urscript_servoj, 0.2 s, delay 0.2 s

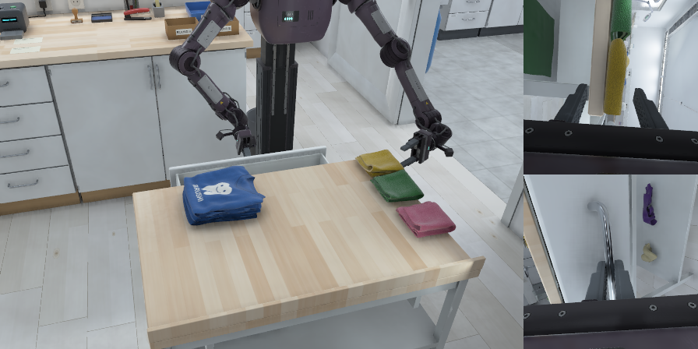R joints 23 47 -118 89 74 -32 -29, 347 -241 705, 87 1 -50, -50 -1 -87, 10. L joints 41 29 -79 19 18 81 -28, 592 255 813, 38 -92 -8, 0 -8 100, 60. Torso joints 762. Base. Camera 1842 -619 1713, -79 23 -56, 27 96 2
servoj([0.4027, 0.8226, -2.0672, 1.5619, 1.2915, -0.5605, -0.5061]) # right
rq_move(233) # right
servoj([0.7208, 0.5146, -1.3741, 0.3313, 0.3153, 1.4170, -0.4836]) # left
rq_move(116) # left
set_torso([0.762])
set_base([0.000, 0.000, 0.0000])

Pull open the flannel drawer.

servoj([0.3610, 0.8353, -2.0453, 1.5749, 1.3003, -0.5316, -0.5248]) # right
rq_move(255) # right
servoj([0.7195, 0.5177, -1.3756, 0.3373, 0.3187, 1.4135, -0.4812]) # left
set_base([0.000, 0.000, -0.0001])
